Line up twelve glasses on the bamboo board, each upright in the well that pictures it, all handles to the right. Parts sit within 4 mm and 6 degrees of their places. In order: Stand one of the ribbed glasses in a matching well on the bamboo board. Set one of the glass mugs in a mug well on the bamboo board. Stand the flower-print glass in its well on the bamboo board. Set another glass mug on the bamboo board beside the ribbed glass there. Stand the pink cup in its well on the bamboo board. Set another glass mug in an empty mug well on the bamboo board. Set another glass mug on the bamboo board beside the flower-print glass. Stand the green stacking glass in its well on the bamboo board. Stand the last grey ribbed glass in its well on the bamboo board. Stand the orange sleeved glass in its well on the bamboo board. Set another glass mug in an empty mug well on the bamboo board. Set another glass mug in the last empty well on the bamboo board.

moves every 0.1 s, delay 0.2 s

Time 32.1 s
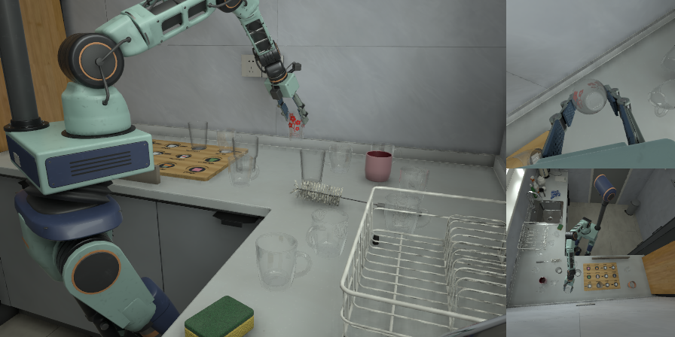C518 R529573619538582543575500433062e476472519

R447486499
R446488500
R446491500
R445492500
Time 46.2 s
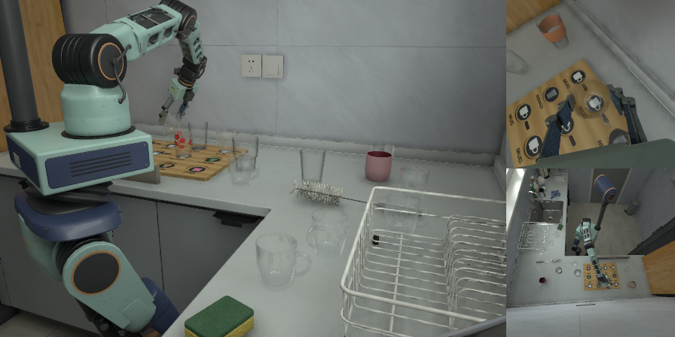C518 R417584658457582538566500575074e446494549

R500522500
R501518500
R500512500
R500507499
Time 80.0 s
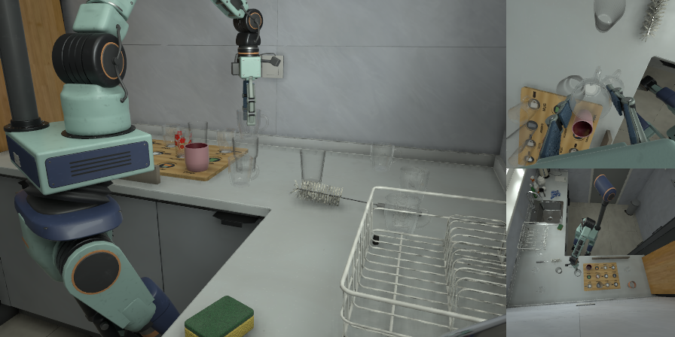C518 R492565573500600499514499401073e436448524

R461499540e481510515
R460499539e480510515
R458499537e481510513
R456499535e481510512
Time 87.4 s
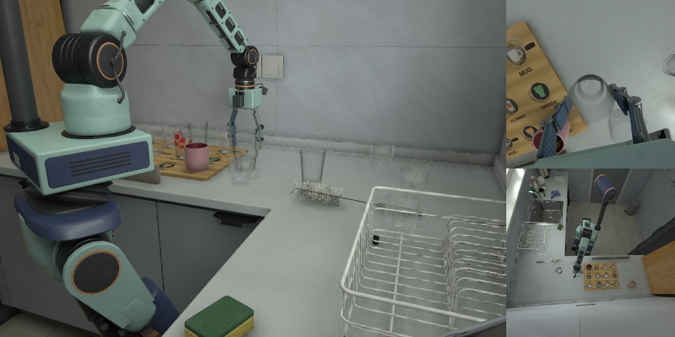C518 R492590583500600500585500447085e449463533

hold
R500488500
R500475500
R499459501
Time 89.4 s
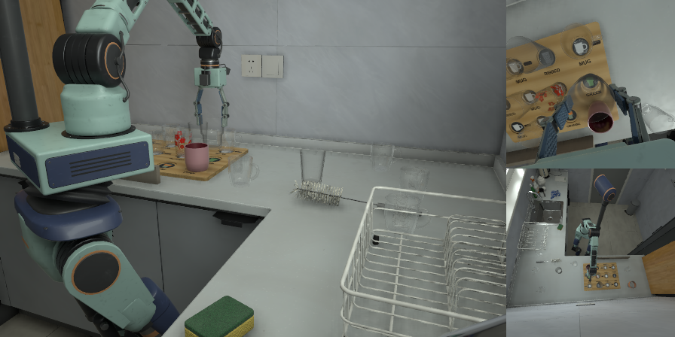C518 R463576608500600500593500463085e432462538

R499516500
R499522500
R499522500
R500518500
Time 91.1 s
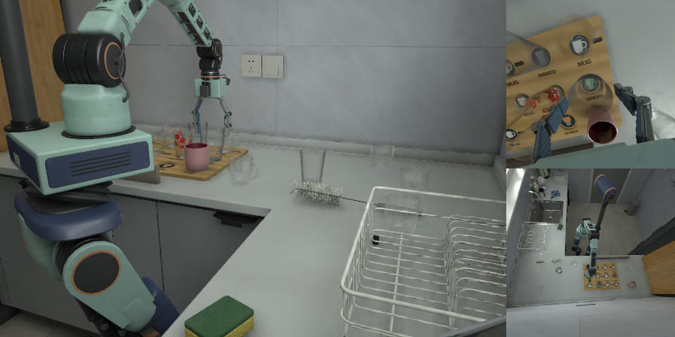C518 R463581608500600500593500463103e433463538

R537478474
R544490470
R546496469
R546499469
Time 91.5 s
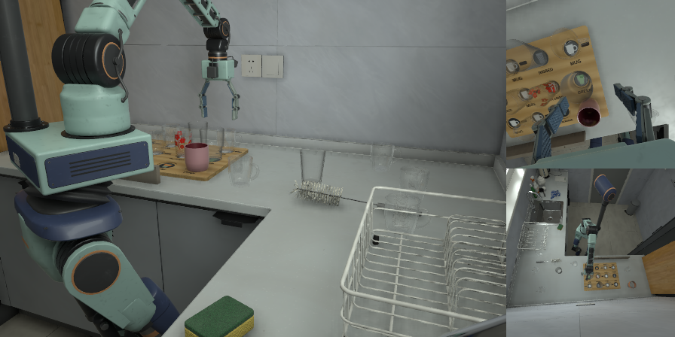C518 R477568597500600500593500463103e439455531

R546500468
R546500468
R546500468500500499500e518500490
R547499469
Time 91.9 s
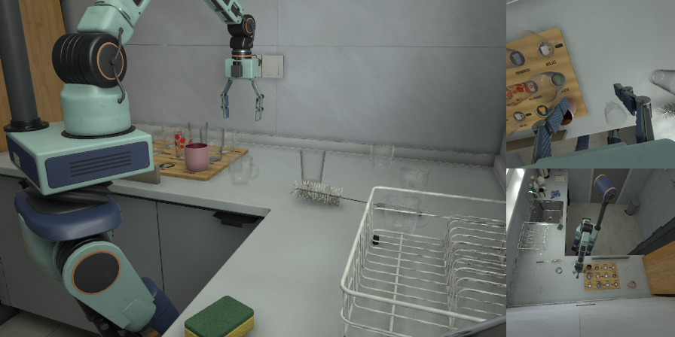C518 R497568583499600500593501463103e449454525

R546500469
R546500468
R546502467
R545508469
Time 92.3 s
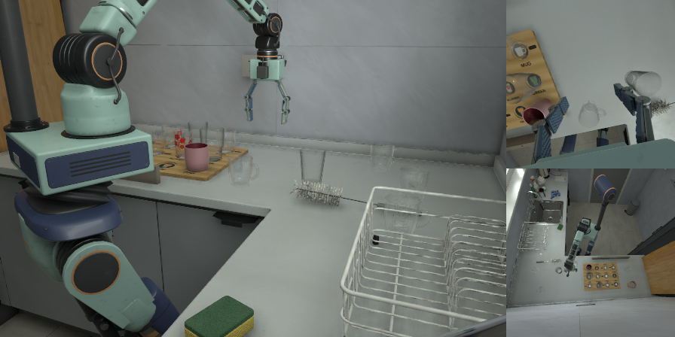C518 R517568569500600500593500463103e458455520

R544514470
R542519472
R538520474
R527520481
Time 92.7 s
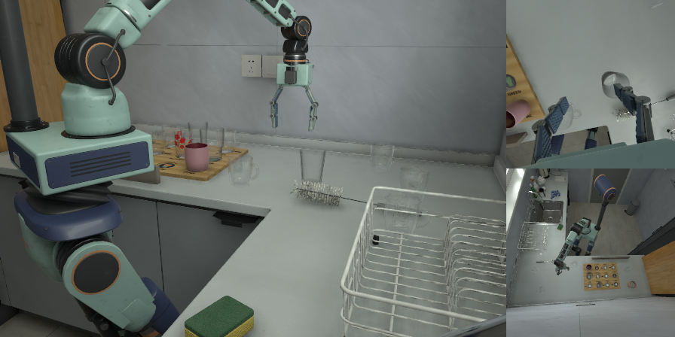C518 R534572558499600500593501463103e470462516

R515517490
R506510496
hold
R500499500
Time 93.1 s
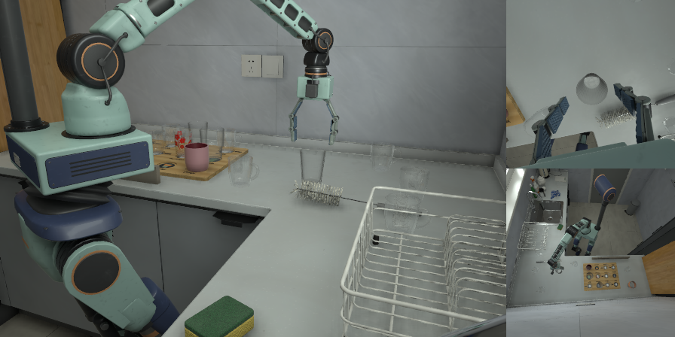C518 R544580550499600500593501463103e476467514

hold
R500501501
R499508500
R498516500
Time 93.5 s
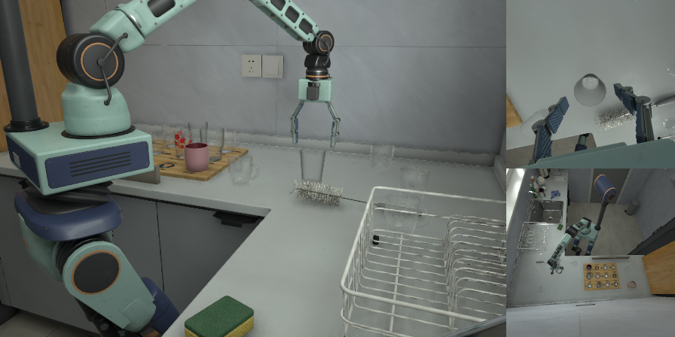C518 R544580550500600500593500463103e476467514

R498523500
R499525500
R500521500
R500514500500500500460
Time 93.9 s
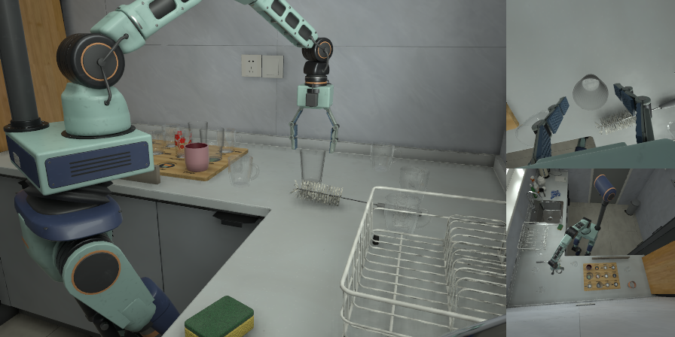C518 R543588550500600500593500463103e478471516

R500506500500500500460
R500502500500500500460
R501501500500500499463
hold
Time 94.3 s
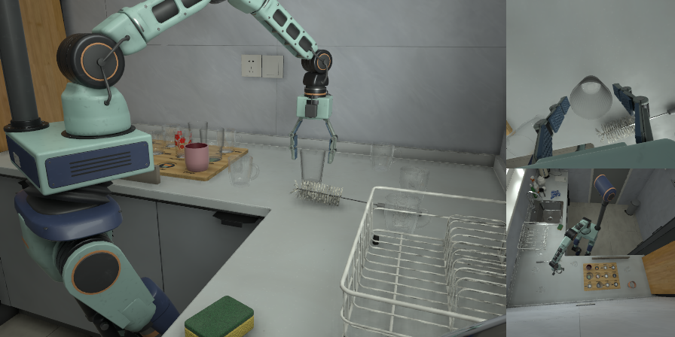C518 R543592550500600500593500463088e479473516

R500500500500500500500
hold
hold
R500488500
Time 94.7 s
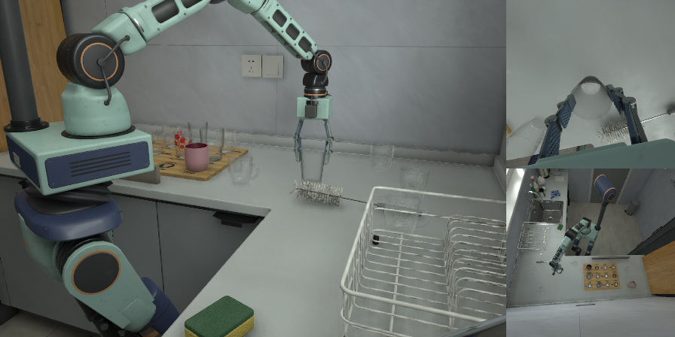C518 R543593550500600500593500463074e479473516

R498475501
R489464507e483478500
R478460513e476474503
R471459520
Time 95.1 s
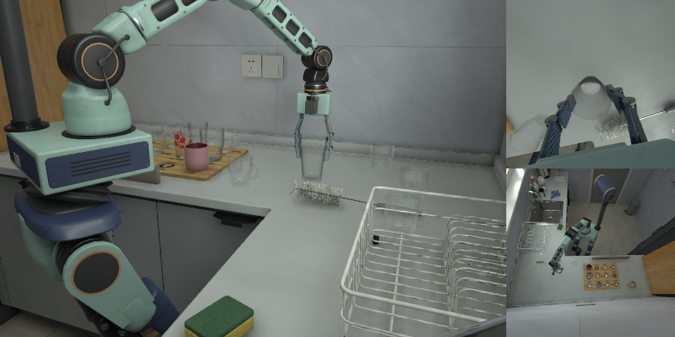C518 R543586551500600500593500463074e475468516

R467462521
R462470525
R458477527
R457481528
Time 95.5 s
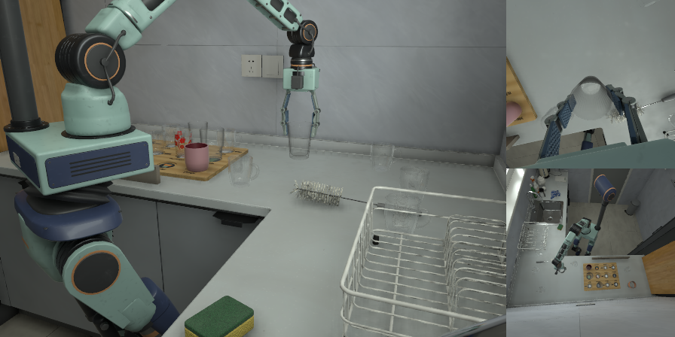C518 R528568561501600500593499463074e463457517

R457481528
R456481528
R456481528
R456481529
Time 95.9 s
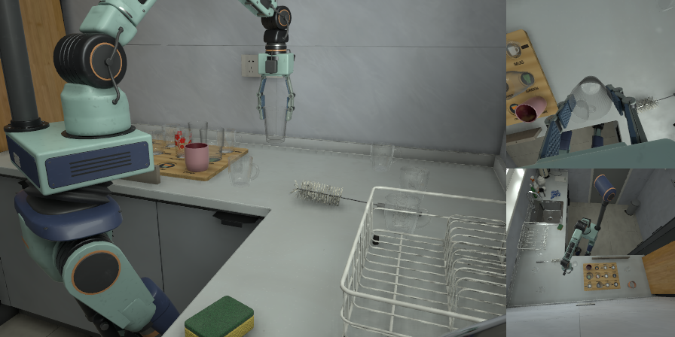C518 R512561571501600500593499463074e452451519

R457482529
R457484528
R456486529
R454492529
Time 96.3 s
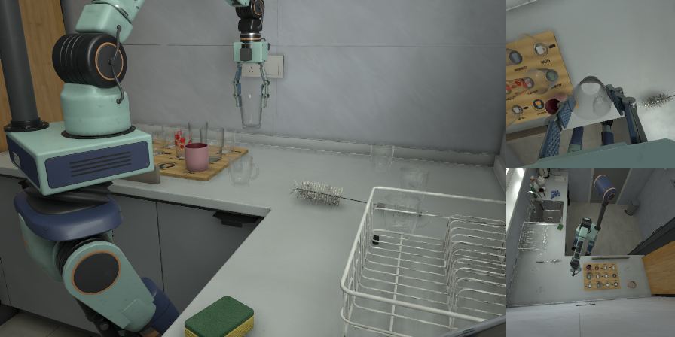C518 R493553584501600500593499463074e442448521

R454498530
R457506528e482507515
R462512525e484509516
R473516518
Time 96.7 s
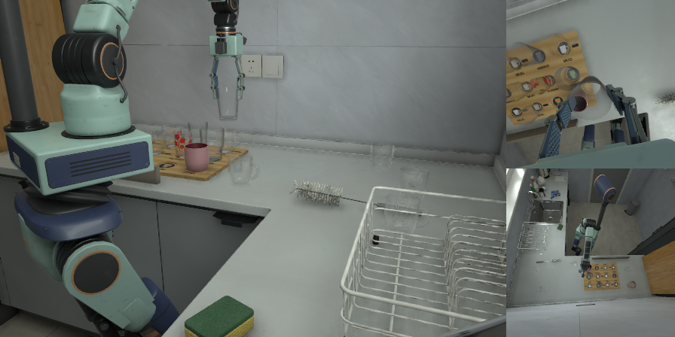C518 R473551597501600500593499463074e434449526

R484515510
R494509504
hold
hold
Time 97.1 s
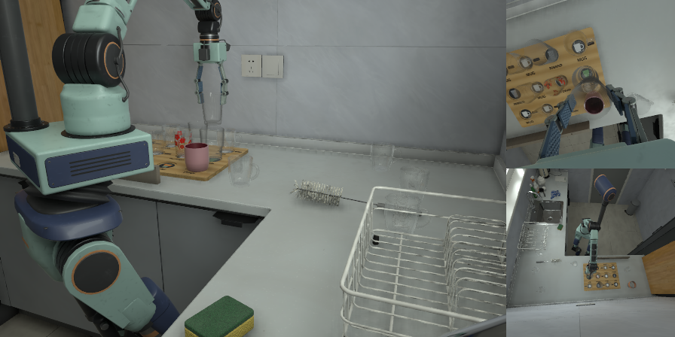C518 R463557604501600500593499463074e431452530

hold
B499501500
B498504500
B496507500
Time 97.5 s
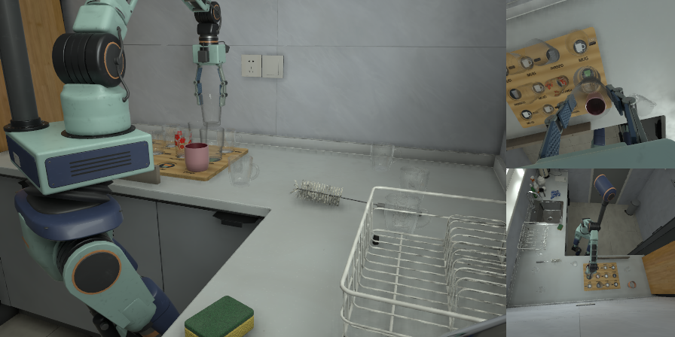C518 R463557604500600500593500463074e431452530

B495511500
B493515500
B491519500
B489522500
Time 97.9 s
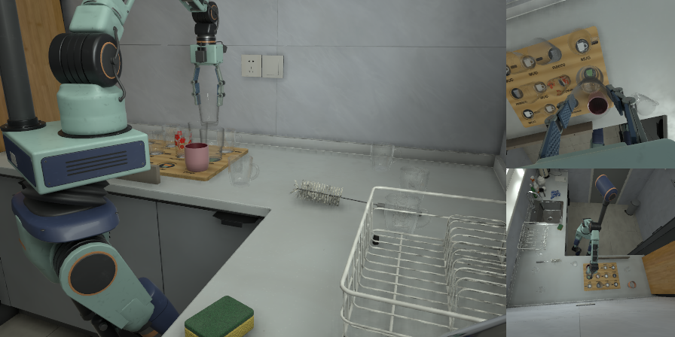C518 R460557605500600500593500463074e426452532

B487525500
B486528500
B485531500
B484533500
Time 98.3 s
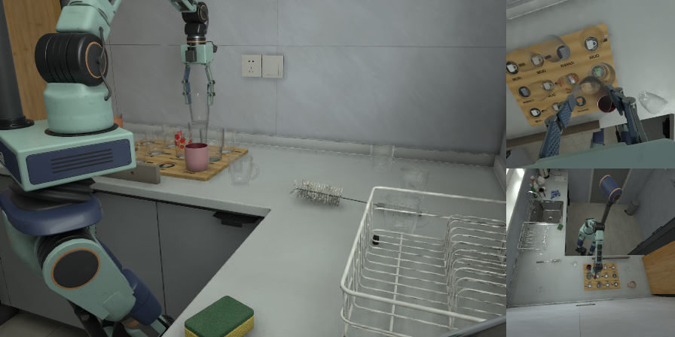C518 R448557611500600500593500463074e415452537

B483535501
B482536501
B482537500
B481538500
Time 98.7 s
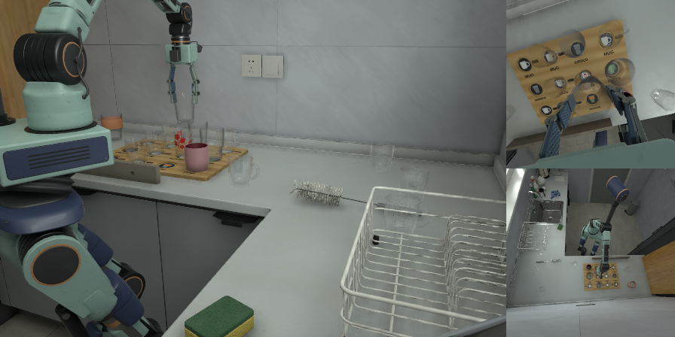C518 R434557617500600500593500463074e400452543

B481538500
B481538500
B481539500
B482538500
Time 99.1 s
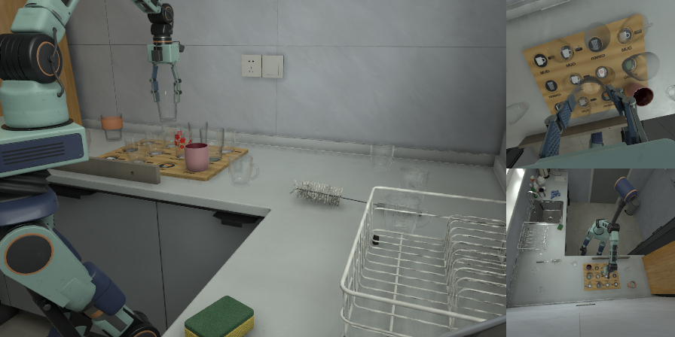C518 R417557624500600500593500463074e383452551

B482536500
B483534500
B484533500
B485532500
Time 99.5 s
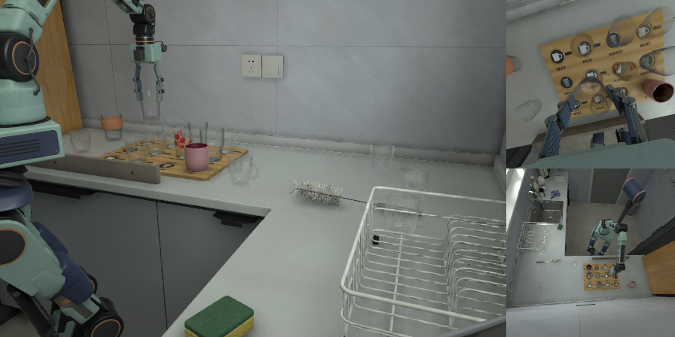C518 R401557631500600500593499463074e367452558

R500500500 B486529500
B487525500
B488522500
B490519500
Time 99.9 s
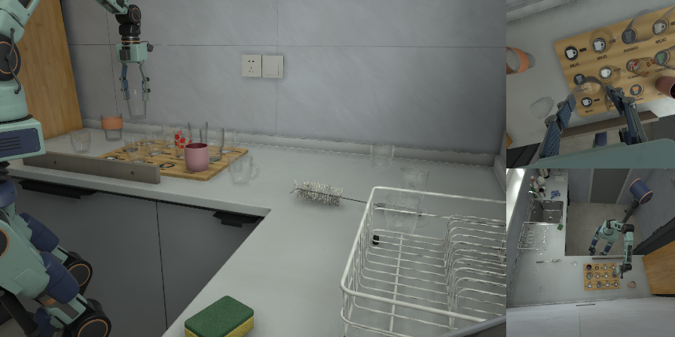C518 R388557637501600500593499463074e354452564

B492516500
B495512501
B496508500
B498504500
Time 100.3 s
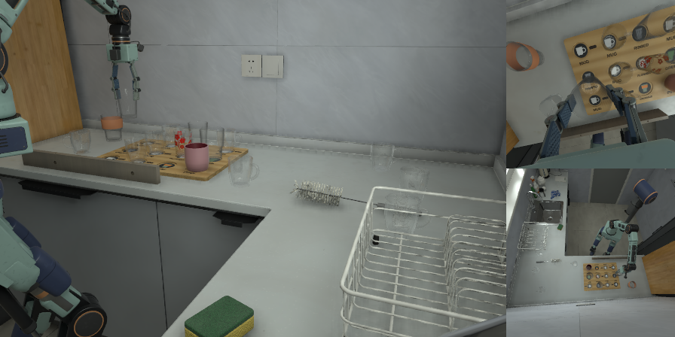C518 R380557641501600500593499463074e347452567

hold
hold
hold
hold
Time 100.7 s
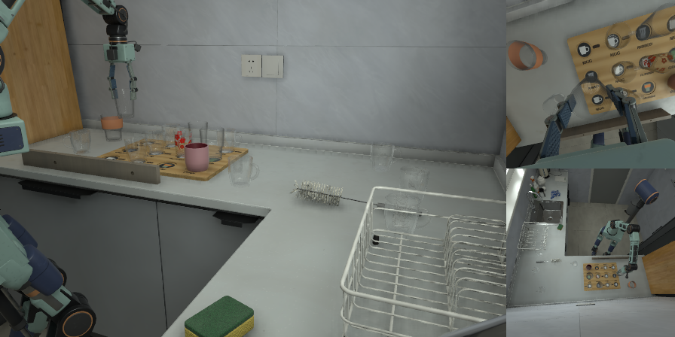C518 R378557641500600500593500463074e346452567

hold
R500509500
R501520499
R501532499
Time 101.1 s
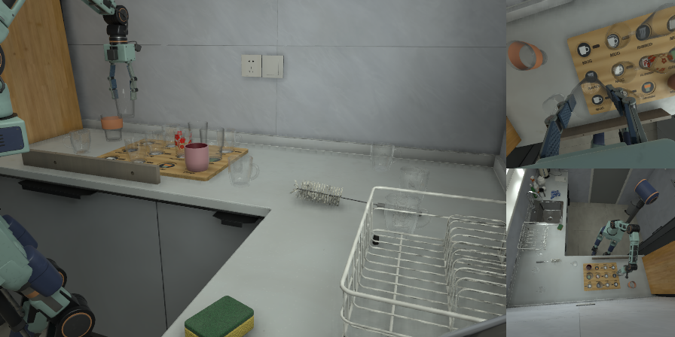C518 R378558641500600500593500463074e346452568

R501539500
R501543499
R501542499
R501536499
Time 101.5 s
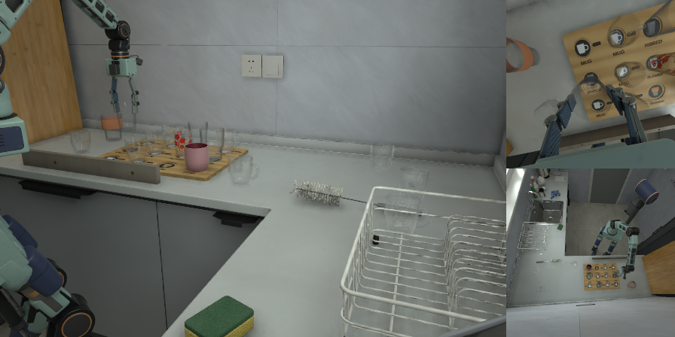C518 R378575641500600500593500463074e348459573

R501529500
R500521500
R500514500
R500507500
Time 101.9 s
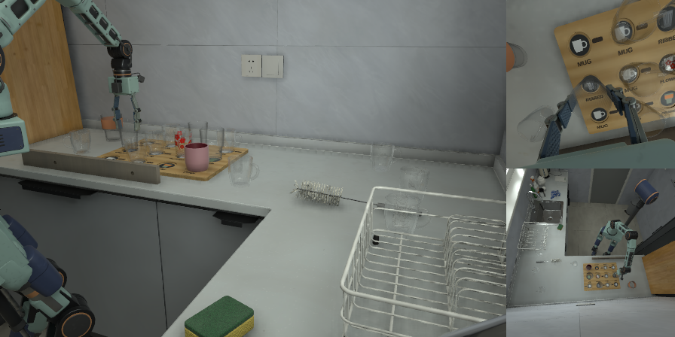C518 R379589641500600500593500463074e350465577

R500504499500501500518
hold
hold
hold
